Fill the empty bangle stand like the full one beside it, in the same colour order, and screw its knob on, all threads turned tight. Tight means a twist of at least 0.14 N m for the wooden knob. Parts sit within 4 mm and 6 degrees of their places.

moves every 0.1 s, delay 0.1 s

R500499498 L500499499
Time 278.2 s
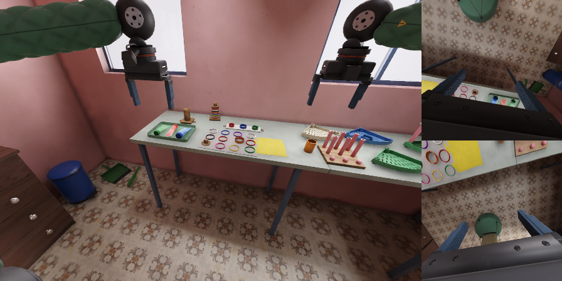C533 R596546367500600500597500475110e672511268 L454545365500600500403500525110e338510317

R501499499 B501500500
B505500500
L501498499 B510500500
B515500500
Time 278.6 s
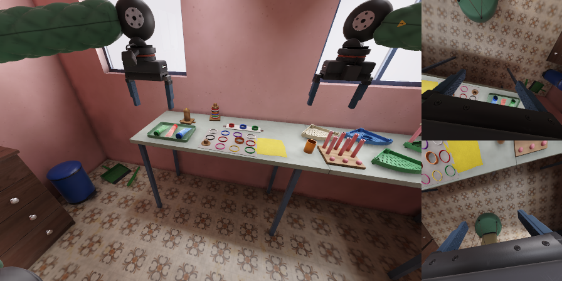C533 R596546368500600500597500475110e672511268 L454545366500600500403500525110e339511317

B520500500
L501499499 B524500500
R500498498 B528500500
B531500500
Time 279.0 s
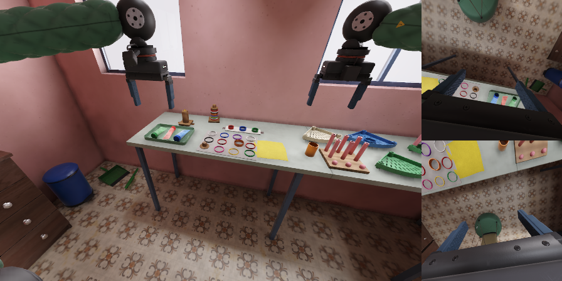C533 R596546368500600500597500475110e672511267 L454545366500600500403500525110e338510316

B535500500
B537500499
B539500499
B540500500
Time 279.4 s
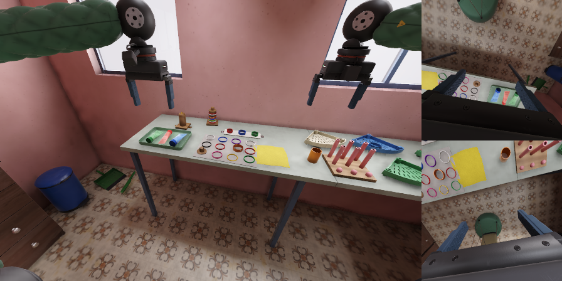C533 R596546368500600500597500475110e672511267 L454545366500600500403500525110e338510316

B540499500
B539499500
B539500500
B536500500
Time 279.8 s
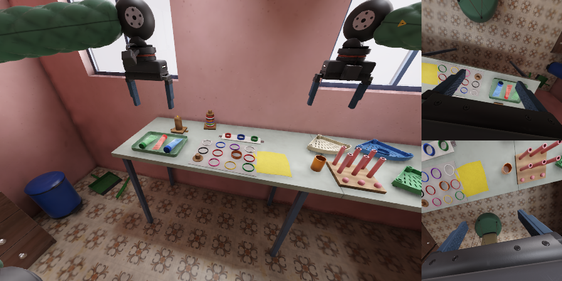C533 R596546367500600500597500475110e672511266 L454545365500600500403500525110e338510315

B533500499
B531500500
B527500500
B523500500
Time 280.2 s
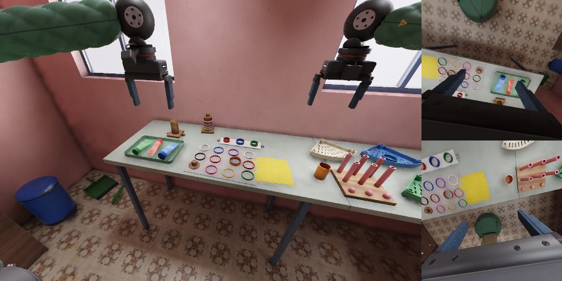C533 R596546367500600500597500475110e672511266 L454545365500600500403500525110e338510316

B518500500
B514500500
B509500500
hold
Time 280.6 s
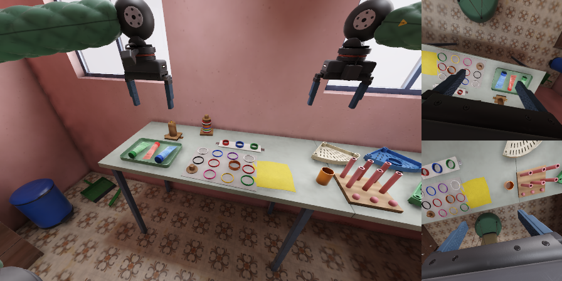C534 R596546367500600500597500475110e672511267 L454545365500600500403500525110e338510316

hold
hold
hold
hold
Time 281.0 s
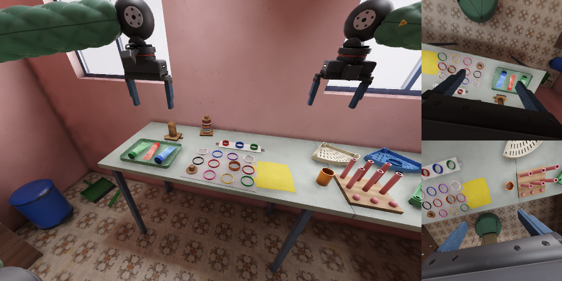C533 R596546367500600500597500475110e672511268 L454545365500600500403500525110e338511317

hold
hold
hold
hold
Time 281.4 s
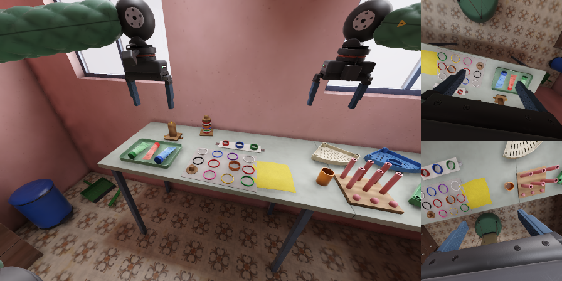C533 R596546367500600500597500475110e672511268 L454545365500600500403500525110e339510317

L508504500499510501500
L516511502497521501495
L525519504495532502500e525495528
L529522504494540504493e532494534
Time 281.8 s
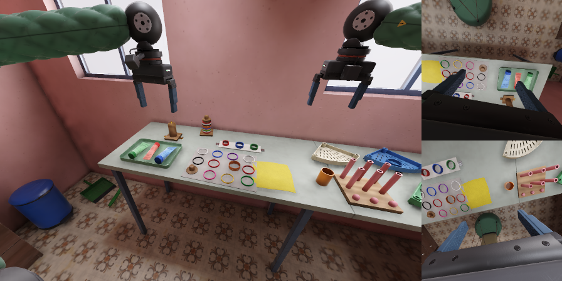C533 R596546368500600500597500475110e672511268 L458548366498600497410500544110e341510321

L531524505495543505500e537494537
L532524505495544506500e540495538
L531524506496544506495e542497537
L531524506498545506494e542499535
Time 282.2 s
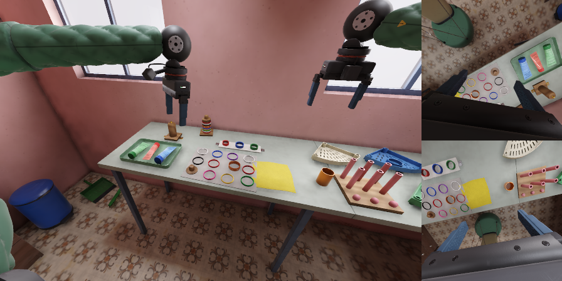C533 R596546367500600500597500475110e672511268 L470559369487599493452500588100e354507333

L531524507499545507500e543501534
L532525508500545508497e544502533
R500499499 L532525510501545508500e542503530
L531524510502544507497e538506526
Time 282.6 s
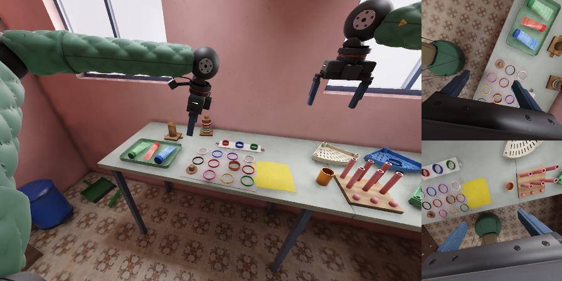C533 R596546367500600500597500475110e672511268 L483570372475597504514500599094e371507346

L532524510503545506500e535508524
L533524510504545506497e533510522
L533523510506545505500e528510518
L534524510506544504497e524512516
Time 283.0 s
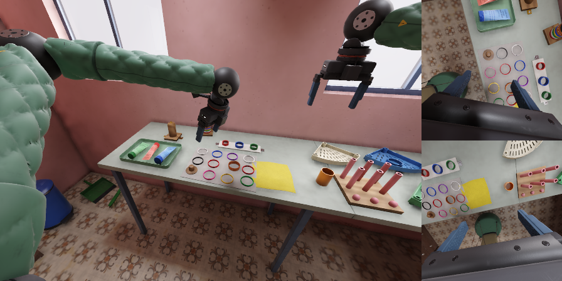C534 R596546367500600500597500475110e672511268 L497580377475594524571501571088e384508355

L535524511507545503500e519514514
L536525511508545502497e514517513
L537525510508546501500e509520511
L537524508508545499497e504522509
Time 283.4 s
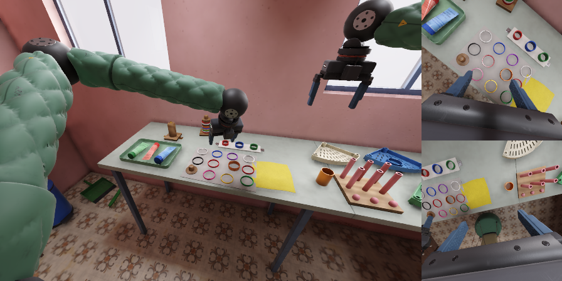C534 R596546367500600500597500475110e671511268 L512591381493589544599501514082e392513360

L538524508508545498500e499524508
L537524507507544497497
L538527506507546496500
L538528505506545494497
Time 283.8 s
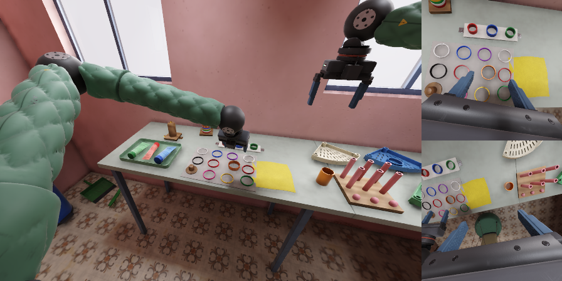C533 R596546367500600500597500475110e671511268 L528601384525584547588501452076e393521363

L538532504505545493500e500532508
L535534503504543493500e505525508
L526534502503533494500
L515528501501520495500
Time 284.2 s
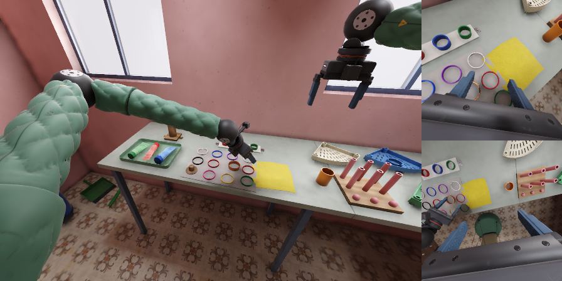C534 R596546367500600500597500475110e672511267 L544616386555579527543501410073e393532366

L507517499500510497500
hold
hold
hold
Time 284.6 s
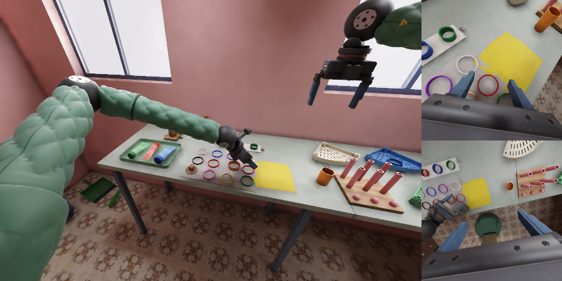C534 R596546367500600500597500475110e671511267 L547622386561577520531500405073e394536367

hold
hold
hold
L498498499
hold
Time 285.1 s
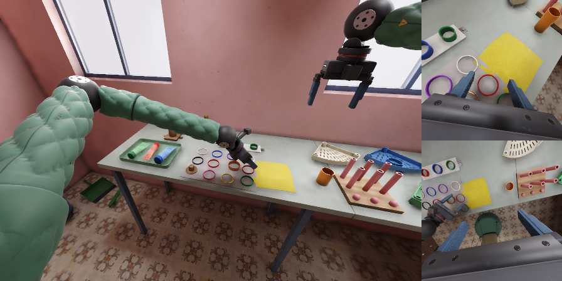C534 R596546367500600500597500475110e671511267 L547622386561577520532500405073e394536368

hold
hold
L499510499
L500521500
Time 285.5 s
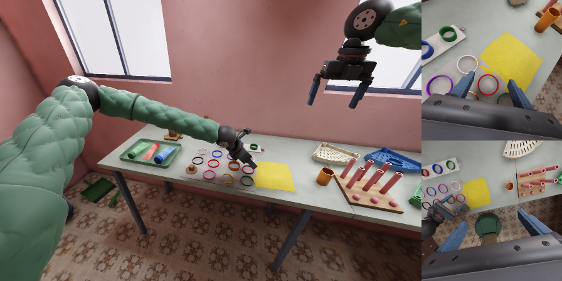C534 R596546367500600500597500475110e672511267 L547622386561577520532500405073e394536368

L500526500
L499523500
L498516499
L499506499
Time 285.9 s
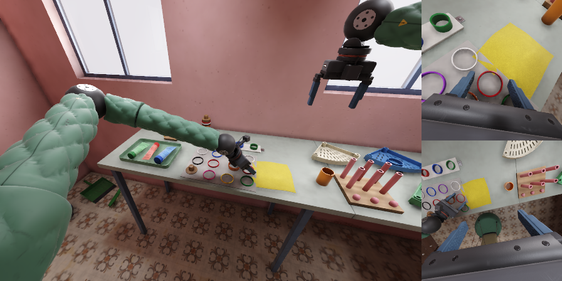C534 R596546367500600500597500475110e671511267 L547632386561577520532500405073e395543369

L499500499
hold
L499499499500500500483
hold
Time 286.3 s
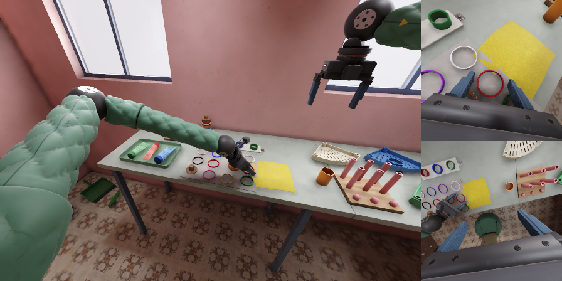C534 R596546367500600500597500475110e672511267 L547633386561577520532500405073e395544369

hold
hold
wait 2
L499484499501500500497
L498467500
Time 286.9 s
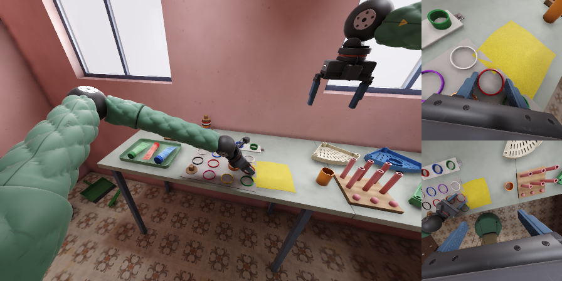C534 R596546367500600500597500475110e671511267 L547633386561577520532500405059e396544369

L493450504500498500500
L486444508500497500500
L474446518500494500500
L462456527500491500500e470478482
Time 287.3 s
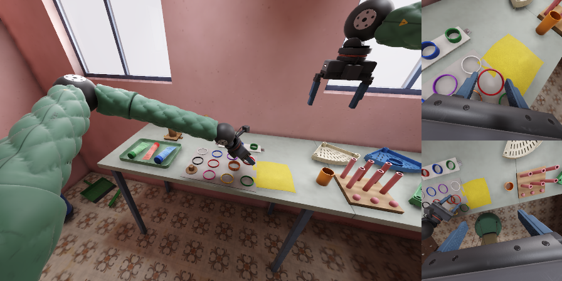C534 R596546367500600500597500475110e671511267 L544617388560577522534500406060e391534366

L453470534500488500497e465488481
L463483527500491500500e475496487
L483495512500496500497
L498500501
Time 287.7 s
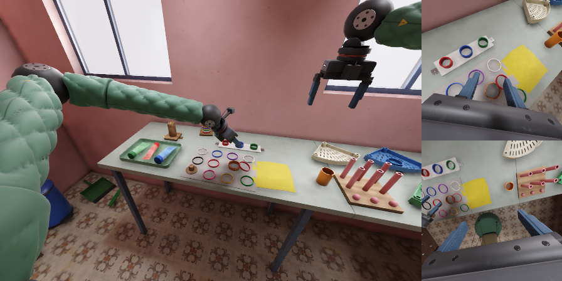C533 R596546367500600500597500475110e672511268 L529603400557577530546500411053e378527358

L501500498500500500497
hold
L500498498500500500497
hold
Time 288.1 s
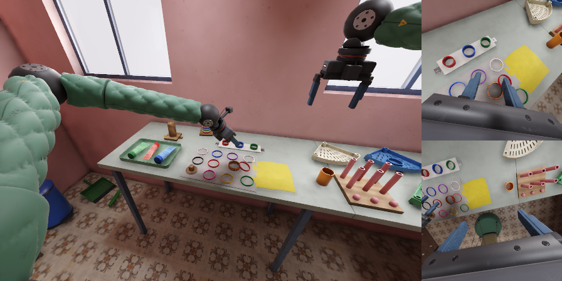C534 R596546367500600500597500475110e672511267 L528603401557577530547500412047e377527358

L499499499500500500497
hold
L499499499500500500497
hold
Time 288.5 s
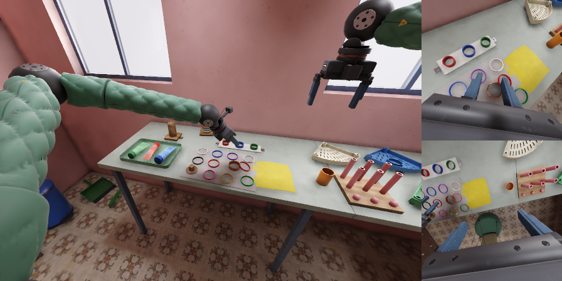C534 R596546367500600500597500475110e672511267 L528603401557577530547500412041e377527358

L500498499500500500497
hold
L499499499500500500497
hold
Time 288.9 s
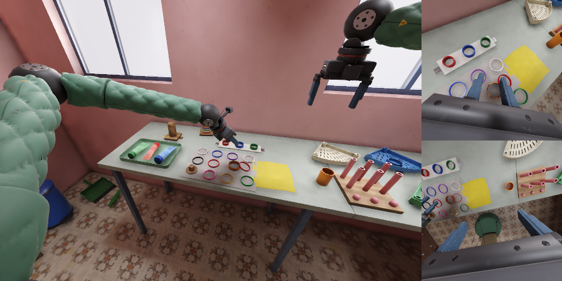C534 R596546367500600500597500475110e672511267 L528603401557577530547500412035e377527358

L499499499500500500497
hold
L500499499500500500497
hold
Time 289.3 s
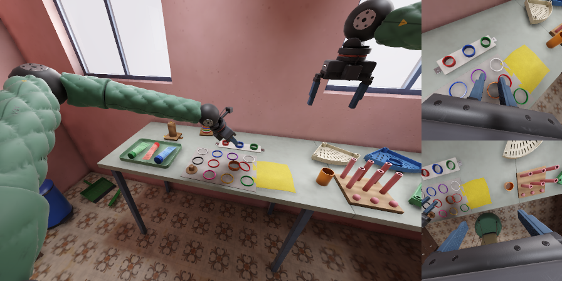C534 R596546367500600500597500475110e672511267 L528603401557577530547500412029e377527358

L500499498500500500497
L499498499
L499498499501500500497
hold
